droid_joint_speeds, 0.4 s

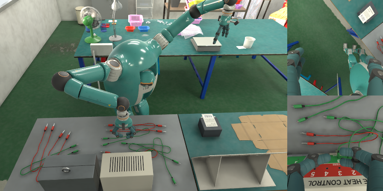R joints 86 113 -86 134 92 -69 -5, 311 -400 165, 6 -5 -100, 69 72 1, 16, tips 0 -17 129, 12 16 131, -12 16 130. L joints 155 84 -112 79 -57 115 -66, 399 386 520, 0 0 -100, 0 -100 0, 126, tips 0 75 145, 12 -74 147, -12 -74 147. Torso joints 471. Base. Camera 829 -844 1052, -50 57 -65, 74 67 2

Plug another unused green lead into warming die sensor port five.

[0.01, -0.03, 0.01, 0.00, 0.00, -0.03, 0.02, 0.87, 0.000, 0.000, 0.000, 0.000, 0.000, 0.000, 0.000, 0.000, 0.000, -0.01, 0.01, 0.00, -0.02, -0.01, 0.00, -0.03, 0.00, 0.000, 0.000, 0.000, 0.000, 0.000, 0.000, 0.000, 0.000, 0.000, 0.000, -0.104, -0.102, -0.353]
